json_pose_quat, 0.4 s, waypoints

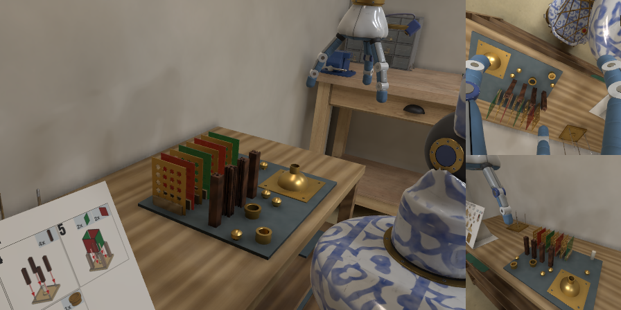R 299 -177 367, 0 0 -100, 0 100 0, 142, tips 0 -82 147, 71 41 147, -71 41 147. Base. Camera 18 622 542, 53 -76 -39, -80 -59 6
{"arm": {"position": [0.299, -0.177, 0.367], "rotation": [0.000, 0.000, 1.000, 0.000], "gripper": 0.142, "thumb": [0.000, -0.082, 0.147], "index": [0.071, 0.041, 0.147], "middle": [-0.071, 0.041, 0.147]}, "base": [0.000, 0.000, 0.000]}

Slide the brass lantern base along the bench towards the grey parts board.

{"arm": {"position": [0.299, -0.176, 0.367]}, "base": [0.076, 0.079, 0.047]}
